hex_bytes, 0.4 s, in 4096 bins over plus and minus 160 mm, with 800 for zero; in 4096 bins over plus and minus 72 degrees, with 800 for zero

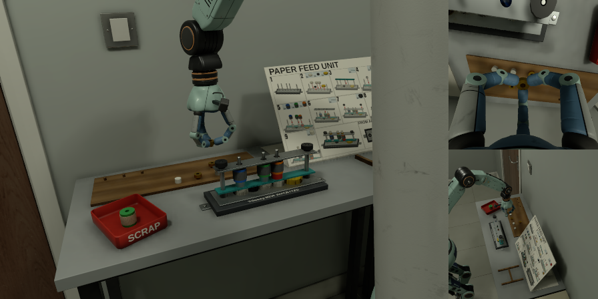R -50 249 735, 0 100 1, -100 0 5, 16, tips 0 -16 132, 13 8 132, -14 8 132. Base. Camera 357, -2 34 94, 100 7 0

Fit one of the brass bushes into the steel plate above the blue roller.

ACB59B6788017F97E5FD9800800800800800800800800800800800800
